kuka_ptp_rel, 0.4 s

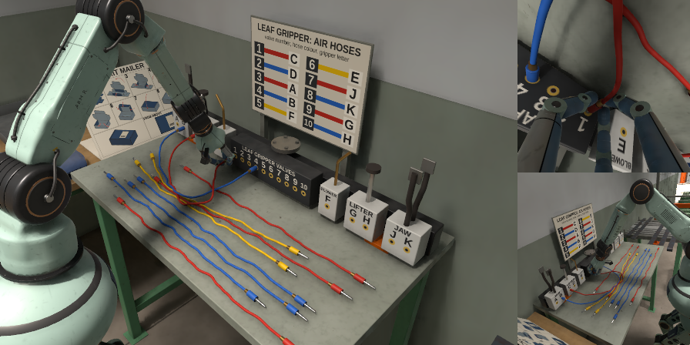R joints -13 32 110 -62 8 -25, 555 110 53, 46 0 -89, -13 99 -6, 12, tips 0 -18 147, 8 5 148, -13 8 147. Torso joints 290. Base. Camera -171 -789 752, 59 60 -54, 71 -70 0

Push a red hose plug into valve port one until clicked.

PTP_REL {A1 0.01, A2 0.01, A3 0.02, A4 -0.19, A5 -0.02, A6 0.19}
GRIP(29.3)
SET_thumb({thumb_x 0.0, thumb_y 27.7, thumb_z -18.6})
SET_index({index_x -30.2, index_y -17.6, index_z -32.4})
SET_middle({middle_x 33.3, middle_y -19.0, middle_z -29.5})
